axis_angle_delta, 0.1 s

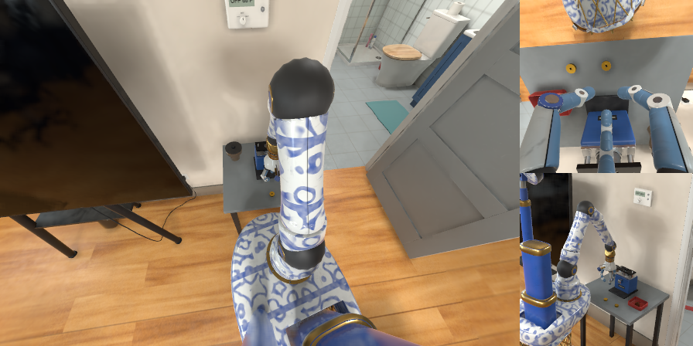R 394 -78 809, -1 0 -100, 72 69 -1, 39, tips 0 -28 146, 24 14 146, -23 14 146. Base. Camera 6 127 1476, 53 -19 -83, -34 -94 0

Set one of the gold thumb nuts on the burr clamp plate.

position: -1.9 0.5 -4.7; rotation: 0.00 0.00 1.00 12.0; gripper: 3.2; thumb: 0.0 0.4 -0.1; index: -0.5 -0.3 -0.2; middle: 0.5 -0.3 -0.2
base: 0.0 0.0 0.0
